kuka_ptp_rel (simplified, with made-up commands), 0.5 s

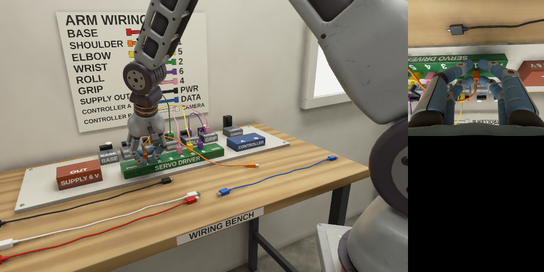R joints 27 33 108 -23 21 -47, 824 -306 69, 22 -27 -94, 77 64 0, 8, tips 18 -12 147, 18 12 147, -18 12 147, -18 -12 146. Torso joints 380. Camera 481 345 376, 24 -91 -34, -97 -24 -4

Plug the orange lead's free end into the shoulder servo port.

PTP_REL {A1 -0.45, A2 -6.48, A3 4.20, A4 8.51, A5 9.73, A6 -13.59}
GRIP(16.1)
SET_thumb({thumb_x 0.0, thumb_y -4.1, thumb_z 0.0})
SET_index({index_x 0.0, index_y 5.1, index_z 0.0})
SET_middle({middle_x 0.0, middle_y 4.4, middle_z 0.6})
SET_ring({ring_x 0.0, ring_y -5.0, ring_z 0.5})
